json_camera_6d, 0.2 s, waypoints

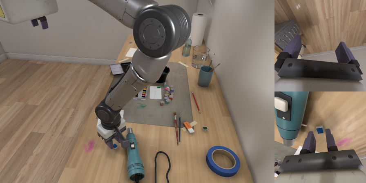R -94 194 737, 0 79 61, -72 42 -55, 29. L -645 -438 1247, 0 79 61, -84 -33 43, 94. Base. Camera 635, 0 -79 -61
{"right": {"position": [-0.094, 0.194, 0.737], "rotation": [0.694, 0.437, -0.572, -0.720, 0.422, -0.550], "gripper": 0.029}, "left": {"position": [-0.645, -0.438, 1.247], "rotation": [-0.542, 0.512, -0.666, -0.841, -0.329, 0.430], "gripper": 0.094}, "base": [0.000, 0.000, 0.000]}

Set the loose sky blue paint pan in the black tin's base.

{"right": {"position": [-0.094, 0.207, 0.745], "rotation": [0.687, 0.442, -0.577, -0.726, 0.418, -0.545], "gripper": 0.029}, "left": {"position": [-0.645, -0.438, 1.247], "rotation": [-0.542, 0.512, -0.667, -0.841, -0.329, 0.430], "gripper": 0.094}, "base": [0.000, 0.000, 0.000]}
